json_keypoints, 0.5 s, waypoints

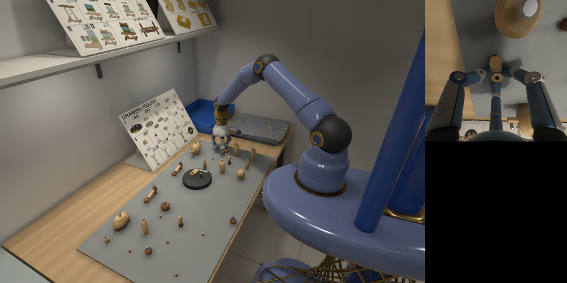R 527 -306 823, 1 -1 -100, 52 85 0, 19, tips 0 -18 146, 16 10 146, -14 8 145. Base. Camera 111 728 1514, 36 -79 -50, -92 -40 -3
{"arm": {"points": [526.0, -305.2, 942.8, 516.7, -322.6, 822.8, 537.4, -289.0, 822.8], "thumb": [0.0, -18.0, 145.7], "index": [16.1, 10.0, 145.5], "middle": [-14.2, 7.8, 145.0]}, "base": [0.0, 0.0, 0.000]}

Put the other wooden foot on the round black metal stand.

{"arm": {"points": [526.4, -304.5, 940.7, 522.0, -313.6, 820.7, 532.9, -296.1, 820.8], "thumb": [0.0, -7.8, 141.6], "index": [5.5, 1.6, 140.5], "middle": [-5.5, 3.0, 141.2]}, "base": [-0.1, 0.0, 0.000]}
